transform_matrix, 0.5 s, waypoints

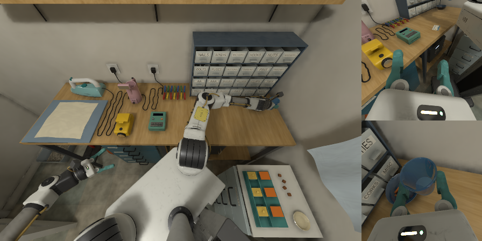R -55 -825 135, -29 -86 -43, -95 29 8, 54. L 346 85 154, -6 -96 -26, -95 14 -30, 72. Camera -9 -50 729, 38 -38 -84, -70 -71 0
right matrix: -0.055 -0.955 -0.292 -0.055 -0.430 0.287 -0.856 -0.825 0.901 0.078 -0.427 0.135; gripper: 0.054
left matrix: -0.320 -0.946 -0.057 0.346 -0.229 0.136 -0.964 0.085 0.919 -0.295 -0.260 0.154; gripper: 0.072

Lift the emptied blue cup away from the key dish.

right matrix: -0.144 -0.950 -0.276 -0.061 -0.446 0.311 -0.839 -0.813 0.884 0.002 -0.468 0.137; gripper: 0.050
left matrix: -0.321 -0.945 -0.057 0.346 -0.229 0.136 -0.964 0.085 0.919 -0.296 -0.260 0.154
